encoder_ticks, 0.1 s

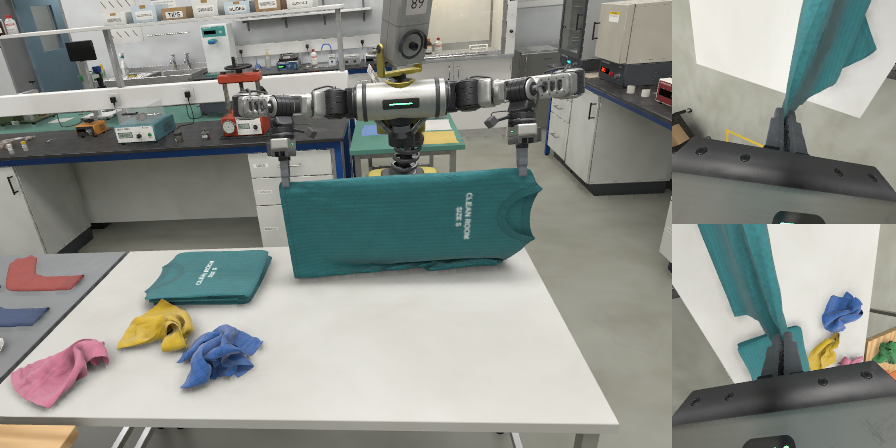R joints 109 71 -98 111 88 -83 -51, 457 -328 1112, 31 0 -95, 95 1 31, 3. L joints 110 68 -99 113 87 -83 -45, 454 306 1112, 31 0 -95, -95 -1 -31, 4. Torso joints 485. Base. Camera 1711 -22 1571, -90 -13 -42, -10 99 -8
3284,2854,931,3308,3046,1106,1473,3,3297,2826,918,3333,3041,1107,1539,4,485,0,0,2048

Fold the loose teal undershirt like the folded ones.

3286,2820,884,3260,3043,1147,1459,1,3268,2793,908,3283,3033,1130,1524,0,484,0,0,2048
